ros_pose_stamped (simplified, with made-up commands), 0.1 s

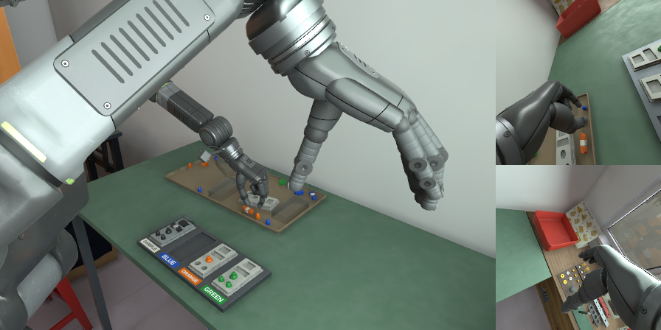R 580 -179 472, 0 0 -100, 100 0 0, 96, tips 15 -12 123, 21 106 124, 4 106 125, -13 107 122, -28 104 102. L 393 397 78, 5 -2 -100, -96 29 -5, 11, tips 15 -28 125, 15 -65 126, 7 -44 74, -10 -40 66, -22 -39 59. Base. Camera 529 -522 661, -14 88 -45, 99 14 -3
right_pose: {position: {x: 0.5801, y: -0.1787, z: 0.4722}, orientation: {x: 0.706, y: 0.708, z: -0.002, w: 0.000}}
right_gripper: {position: 0.0960}
right_thumb: {thumb_x: 0.0149, thumb_y: -0.0120, thumb_z: 0.1231}
right_index: {index_x: 0.0211, index_y: 0.1056, index_z: 0.1242}
right_middle: {middle_x: 0.0039, middle_y: 0.1063, middle_z: 0.1253}
right_ring: {ring_x: -0.0125, ring_y: 0.1067, ring_z: 0.1216}
right_little: {little_x: -0.0281, little_y: 0.1044, little_z: 0.1022}
left_pose: {position: {x: 0.3931, y: 0.3972, z: 0.0778}, orientation: {x: -0.597, y: 0.802, z: -0.021, w: 0.013}}
left_gripper: {position: 0.0110}
left_thumb: {thumb_x: 0.0152, thumb_y: -0.0282, thumb_z: 0.1249}
left_index: {index_x: 0.0153, index_y: -0.0649, index_z: 0.1256}
left_middle: {middle_x: 0.0066, middle_y: -0.0436, middle_z: 0.0738}
left_ring: {ring_x: -0.0099, ring_y: -0.0401, ring_z: 0.0657}
left_little: {little_x: -0.0215, little_y: -0.0391, little_z: 0.0594}
base: {forward: 0.0000, left: 0.0000, turn_left: 0.000}

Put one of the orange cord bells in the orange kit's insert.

right_pose: {position: {x: 0.5802, y: -0.1788, z: 0.4722}, orientation: {x: 0.706, y: 0.708, z: -0.002, w: 0.000}}
left_pose: {position: {x: 0.3981, y: 0.4258, z: 0.0648}, orientation: {x: -0.672, y: 0.740, z: -0.019, w: 0.018}}
left_gripper: {position: 0.0112}
left_thumb: {thumb_x: 0.0152, thumb_y: -0.0285, thumb_z: 0.1248}
left_index: {index_x: 0.0150, index_y: -0.0654, index_z: 0.1252}
left_middle: {middle_x: 0.0066, middle_y: -0.0435, middle_z: 0.0736}
left_ring: {ring_x: -0.0100, ring_y: -0.0403, ring_z: 0.0658}
left_little: {little_x: -0.0213, little_y: -0.0391, little_z: 0.0595}
base: {forward: -0.0002, left: 0.0000, turn_left: 0.000}
